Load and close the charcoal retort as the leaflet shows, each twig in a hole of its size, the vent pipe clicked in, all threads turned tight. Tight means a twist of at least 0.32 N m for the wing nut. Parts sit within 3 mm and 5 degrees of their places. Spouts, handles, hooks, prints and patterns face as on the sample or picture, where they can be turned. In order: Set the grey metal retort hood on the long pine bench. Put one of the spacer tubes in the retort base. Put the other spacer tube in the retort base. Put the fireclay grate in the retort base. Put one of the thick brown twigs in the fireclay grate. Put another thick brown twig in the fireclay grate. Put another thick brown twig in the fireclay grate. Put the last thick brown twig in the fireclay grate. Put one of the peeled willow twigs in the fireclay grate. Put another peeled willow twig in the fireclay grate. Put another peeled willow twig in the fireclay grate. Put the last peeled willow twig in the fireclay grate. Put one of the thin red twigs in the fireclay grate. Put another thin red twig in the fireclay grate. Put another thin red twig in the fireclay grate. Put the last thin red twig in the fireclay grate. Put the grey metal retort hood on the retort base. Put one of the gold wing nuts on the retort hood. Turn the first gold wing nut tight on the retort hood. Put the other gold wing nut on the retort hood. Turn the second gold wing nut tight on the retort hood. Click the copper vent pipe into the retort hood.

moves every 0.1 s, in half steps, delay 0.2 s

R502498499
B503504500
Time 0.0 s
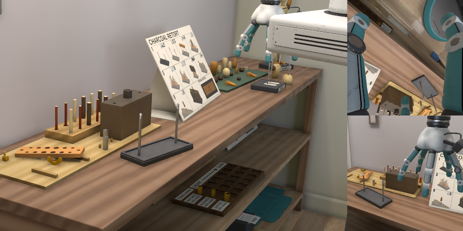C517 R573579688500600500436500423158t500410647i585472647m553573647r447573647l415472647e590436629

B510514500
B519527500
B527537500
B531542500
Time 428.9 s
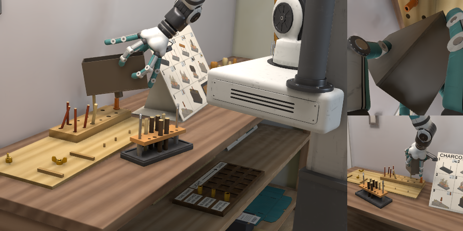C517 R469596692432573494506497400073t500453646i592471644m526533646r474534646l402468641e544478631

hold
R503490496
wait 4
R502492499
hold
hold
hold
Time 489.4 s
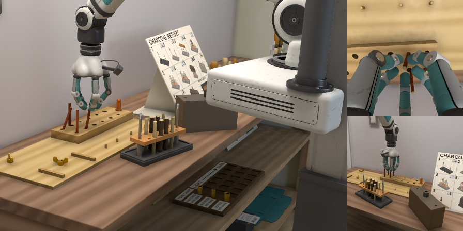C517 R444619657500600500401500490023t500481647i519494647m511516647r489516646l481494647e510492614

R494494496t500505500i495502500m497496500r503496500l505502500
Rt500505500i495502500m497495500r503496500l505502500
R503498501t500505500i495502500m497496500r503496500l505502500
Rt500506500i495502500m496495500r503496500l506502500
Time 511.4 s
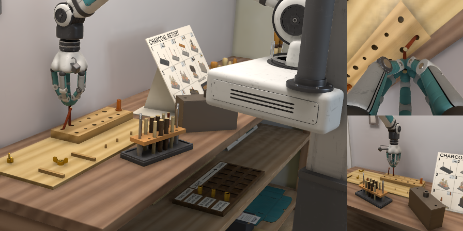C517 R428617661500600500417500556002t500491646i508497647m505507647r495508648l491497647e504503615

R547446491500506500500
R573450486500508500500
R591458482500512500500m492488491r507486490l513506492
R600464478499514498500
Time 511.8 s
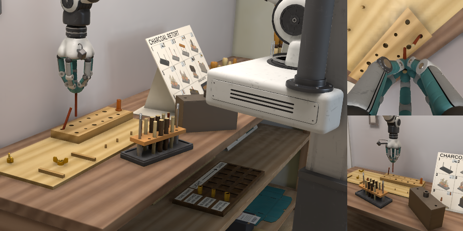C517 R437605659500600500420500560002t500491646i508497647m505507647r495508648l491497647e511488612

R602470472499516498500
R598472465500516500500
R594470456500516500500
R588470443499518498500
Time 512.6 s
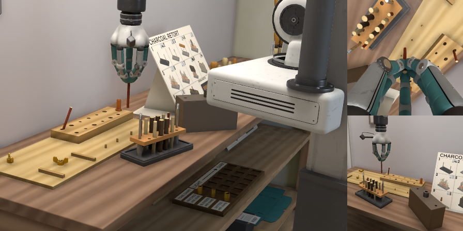C517 R474593641500600501436499576002t500491646i508497647m505507647r494508647l490497647e535462600

R556500421500512500500
R544520438500510500500
R530536460497508499500
R516538482
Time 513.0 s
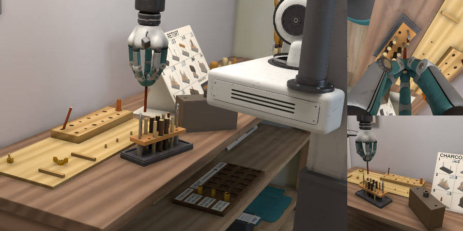C517 R486591624500600501444499583002t500491646i508497647m505507647r494508647l490497647e546455589

R508528494500502500500
R504514498
hold
hold
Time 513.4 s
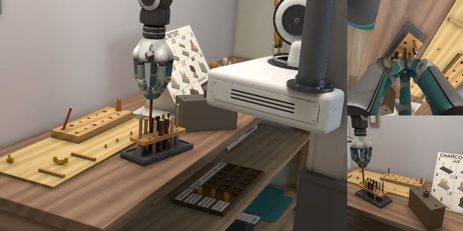C517 R489598620500600500446500584002t500491646i508497647m505507647r494508647l490497647e544455589

hold
R503508501498500501500
R503520501496500500500
R503528501i487505492r507485491
R501532502
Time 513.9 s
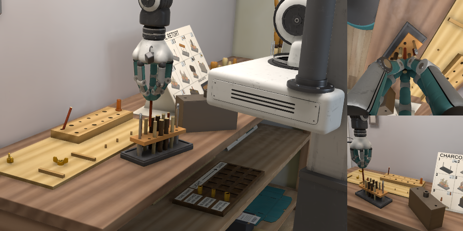C517 R489599620500600500446500584002t500491646i508497647m505507647r494508647l490497647e543456590

R502528499
R502524499
R504526500
R504532500
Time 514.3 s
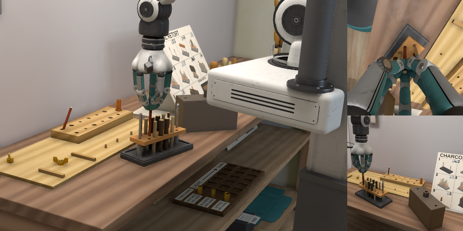C517 R489606620501600498446502584002t500491646i508497647m505507647r494508648l490497647e538459593

R503542501
R503546501
R504536500
R504520498t500507496r507485490
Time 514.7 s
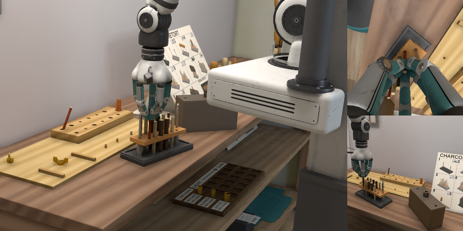C517 R489614620500600498446502584002t500491646i508497647m505507647r494508648l490497647e533462596

R502508499
hold
hold
hold
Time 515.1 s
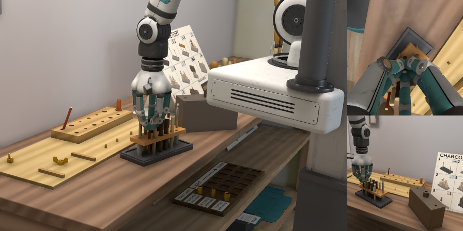C517 R489619620500600498446501584002t500491646i508497647m505507647r494508648l490497647e529465598

Rt500504498i493502496m496494496r504492495l507503496
Rt500501500i499500500m500499500r500499500l501500500
Rt500499500i501500500m500501500r500501500l499500500
Rr499500500
Rt500499499i501500499m501500499r500500499l499500499
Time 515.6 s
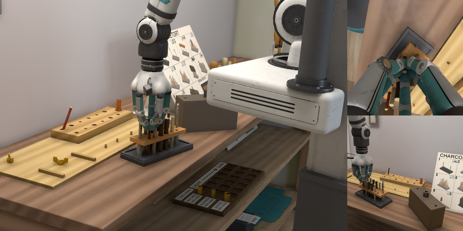C517 R489619620500600498446501584004t500490647i509497648m505508648r493509648l489497648e529465598

Rt500499499m501500499r499500499
Rt500495500i505498499m504504499r497504499l495499499
Rt500491500i508497499m506507499r495507498l493498499
Rt500494501i507498500r496505499l495498500
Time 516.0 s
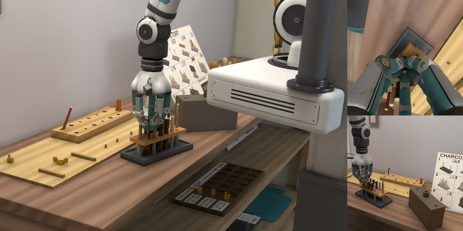C517 R489619620500600498446501584007t500488646i510497647m506509647r493510648l488496647e529465598

Rt500498500i504499500m503503500r498503500l498499500
hold
Rr501500500
R503492501
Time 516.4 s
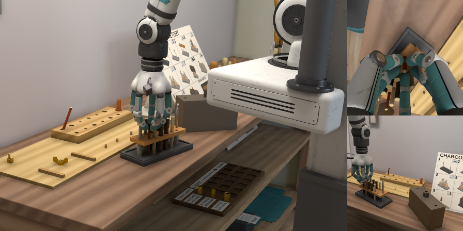C517 R489619620500600498446501584021t500482647i517495647m510515646r489515647l483495647e529465598

R503482501
R503466501
R503448501m500499500
R497438504t500498500i502499500m501501500r499501500l499499500
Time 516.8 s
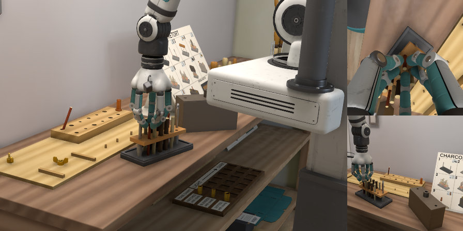C517 R489617620500600498446501584020t500482646i517495646m511515646r490515647l483495647e530465598

R486442509
R464456521
R438470538l499500500
R421482548
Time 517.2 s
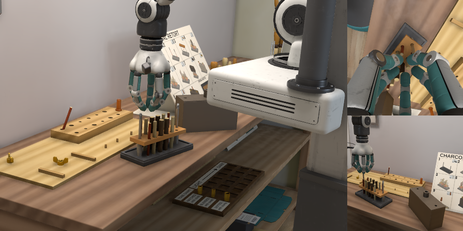C517 R485604622500600499446501584023t500481647i518494646m511515646r489516647l482494647e537459593

R414492551500498500500
R412496552
R412496552
R412496552
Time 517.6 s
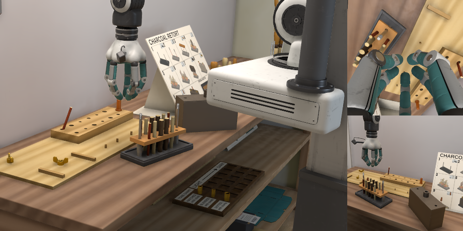C517 R468602631501600498446502584023t500481646i518494646m512516646r489516647l482494647e531464597

R412496552503498501500
R412496552
R411498550
R420508546
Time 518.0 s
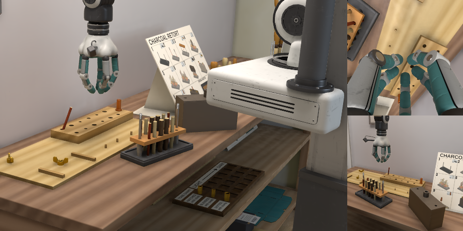C517 R448601643501600499445501583023t500481646i518494646m512516646r489516647l482494647e520474603

R435518539
R455522527
R478522515
R494514505
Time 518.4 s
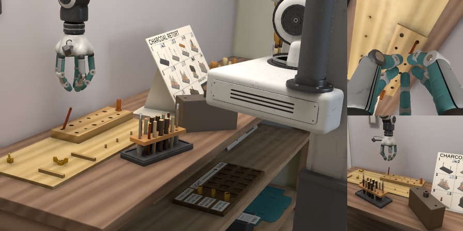C517 R431605653501600499445502583023t500481646i518494646m512516646r489516647l482494647e508491610

hold
R502498499
hold
hold
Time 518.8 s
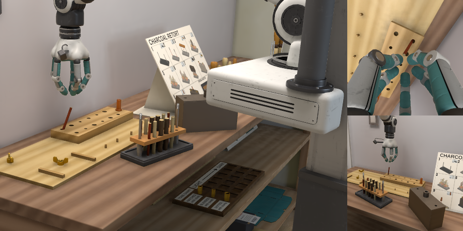C517 R430607653501600499445501583023t500481646i518494646m512516646r489516647l482494647e507493610

R503508501
R503520501
R503538501
R504550498
R504550498
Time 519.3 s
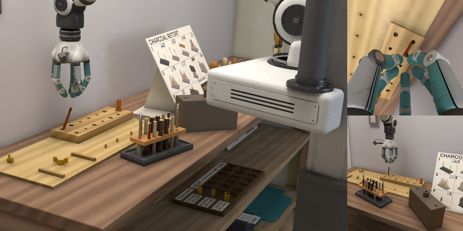C517 R430609653501600499445501583023t500481646i518494646m512516646r489516647l482494647e506494611

R502538499501500502500t500502500i499501500m499499500r501498500l502500500
R492518497t500505500i496502500m497496500r503496500l505501500
R481504491r503496500
R476494491501498502500t500505500i495501500m497496500r503495500l505502500
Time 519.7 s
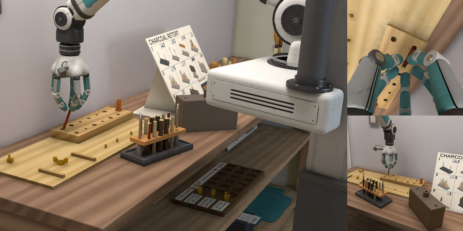C517 R430620653500600499445501583023t500481646i518494646m511516646r489516647l482494647e504500612

R481494493t500505500i495501500m497496500r503495500l505502500
R490494498501500502500t500505500i495501500m497496500r503495500l505502500
Rt500505500i495502500m497496500r504495500l505502500
Rt500506500i494502500m497495500r505494501l506502500
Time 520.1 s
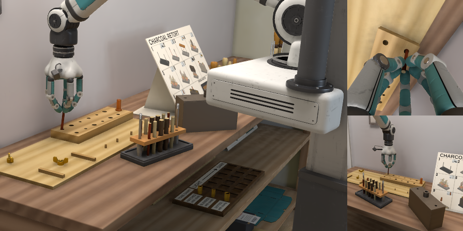C517 R425620651500600500444500583011t500487647i514495647m508511647r492511647l487496647e502503611

Rt500506499i493502500m496495500r505493501l508503501
Rt500503498m497497499r504493499l509503500
Rt500505496i493502494m495493494r506491491l508502493
Rt500509494i488504490m493489490r509487487l513504488
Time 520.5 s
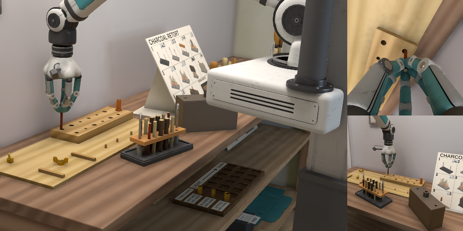C517 R424620651499600500444499583004t500491648i510497648m506509648r494509651l490497650e502503611

Rm492490491r509488488
Rt500507496i491504494m494493494r507490492l510504492
R502488499l509504494
R503476501m495492495
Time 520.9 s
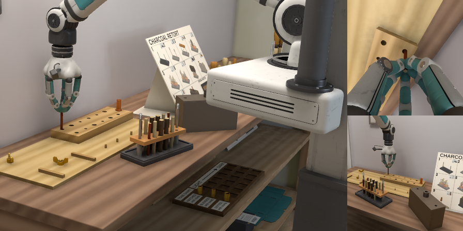C517 R424620651499600500444499583003t500491647i509497647m506508646r495508648l491497648e502503611

R504464500r508490493
R506456499
R519450498500498500500
R540448495500494500500
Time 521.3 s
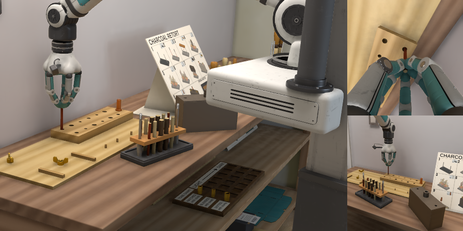C517 R424616651499600500444499583003t500491647i509497647m506508646r495508648l491497647e503500610

R565452494500488500500
R586458491500486500500
R599466489499484498500
R601470488499480498500
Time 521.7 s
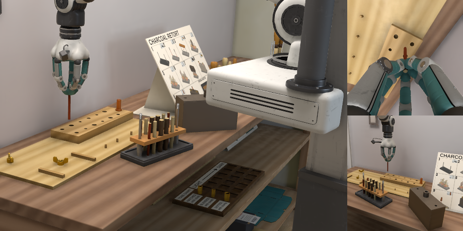C517 R432605650499600501440499580003t500491647i509497647m506508646r495508648l491497647e509488608

R601474488499478498500i490504494m494490494r509489492l511504494
R601474488500478500500i491504494m494491494l510504494
R602474488500478500500t500506497i491504495r508490493l509504494
R602474488499478498500t500507496i490505494r509489492l510504493
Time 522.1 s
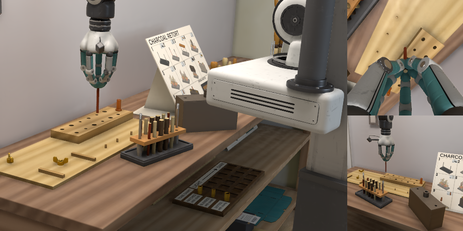C517 R453599648499600500430499571003t500491647i509497647m506508647r495508648l491497647e522473605

R601476488499478498500t500506497i491504495r508490493l509504494
R601476488499478498500i490505494r509489492l510504494
R601476488499478498500r508490493l509503495
R601478490499480498500r508489492
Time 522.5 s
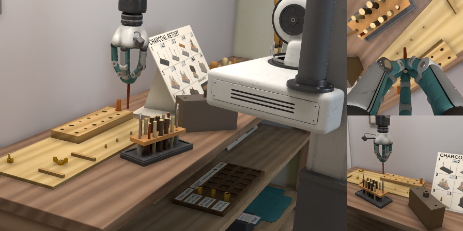C517 R475594645499600500419499558003t500491647i509497647m506508647r495508648l491498647e536462601

R599490489500482500500t500507496i489505493m493490493r509488491l511504493
R592504490500484500500i490504494m494491494r509489492l510504494
R572524493499488498500t500506497r508490493l509504495
R548538495501492497500t500507496r509489492l510504494
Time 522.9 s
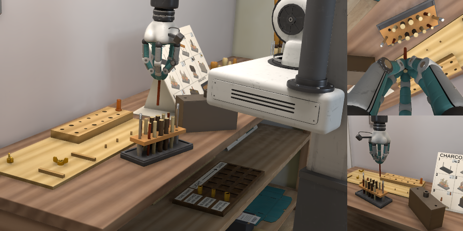C517 R496590643499600500411499545003t500491647i509497647m506508646r495508648l491497647e550455595

R525536497501494497500t500506497i491504494r508490493l509504495
R510526498
hold
R502502499
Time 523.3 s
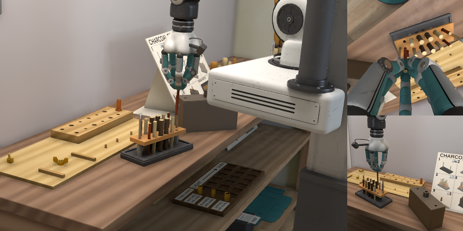C517 R508597641500600500408500538003t500491647i509497647m506508647r495508648l491497647e552454596

hold
hold
R503510501
R504520503498500501500
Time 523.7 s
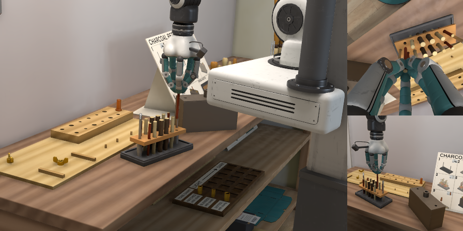C517 R508598641500600500408500538003t500491647i509497647m506508647r495508648l491498648e551455597

R504530503497500499500
R503534501
R502530499
R502522499
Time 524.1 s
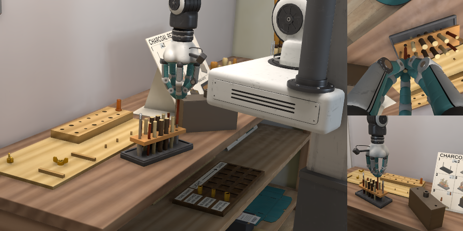C517 R508604642500600499408501538003t500491647i509497647m506508647r495508648l491498648e548457600

R504524498
R503532501
R503542501
R502546499
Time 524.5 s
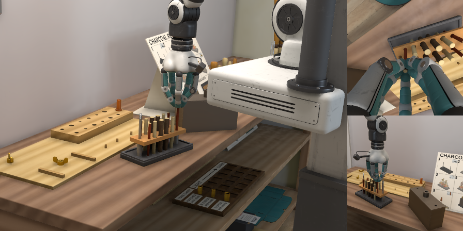C517 R508611642501600499408501538003t500491647i509497647m506508647r495508648l491498648e543461605

R502536499
R502522499
hold
hold
